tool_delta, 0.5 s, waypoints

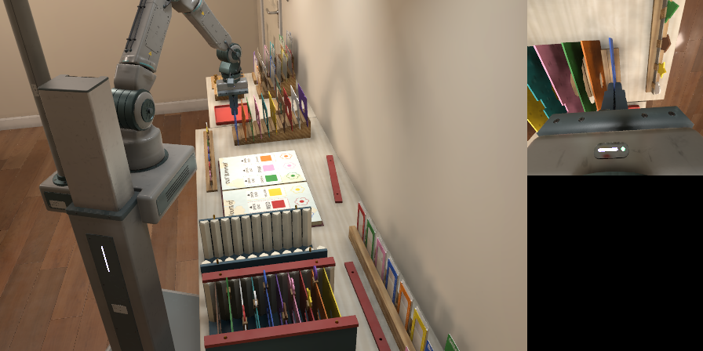R -147 733 1678, 0 100 0, -99 0 -13, 1. Base. Camera 847, -3 52 85, 100 5 0

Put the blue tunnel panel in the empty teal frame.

R560500377500500500499 B500500500
